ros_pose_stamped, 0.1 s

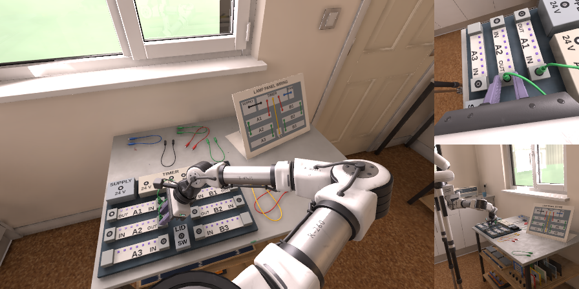R 588 64 55, 0 62 -78, 100 0 -1, 25. Base. Camera 249 -23 672, 70 -20 -69, -28 -96 0
pose: {position: {x: 0.5880, y: 0.0638, z: 0.0553}, orientation: {x: -0.669, y: -0.667, z: -0.230, w: 0.234}}
gripper: {position: 0.0255}
base: {forward: 0.0000, left: 0.0000, turn_left: 0.000}

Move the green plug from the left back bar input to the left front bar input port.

pose: {position: {x: 0.5885, y: 0.0553, z: 0.0683}, orientation: {x: -0.669, y: -0.668, z: -0.232, w: 0.230}}
base: {forward: -0.0001, left: 0.0000, turn_left: 0.000}
